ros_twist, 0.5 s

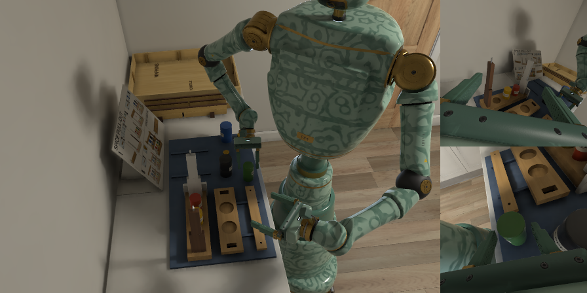R 124 -226 73, 60 41 -69, 56 -83 0, 63. L 454 20 330, 0 -99 -11, -100 0 -1, 110. Base. Camera 1071 305 1250, -58 -41 -70, -55 84 -3

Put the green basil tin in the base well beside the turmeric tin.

right_twist: {linear: {x: 0.028, y: 0.018, z: -0.036}, angular: {x: 0.00, y: 0.00, z: 0.00}}
right_gripper: {position: 0.063}
left_twist: {linear: {x: 0.000, y: 0.000, z: 0.000}, angular: {x: 0.00, y: 0.00, z: 0.00}}
left_gripper: {position: 0.110}
cmd_vel: {linear: {x: 0.000, y: 0.000}, angular: {z: 0.000}}
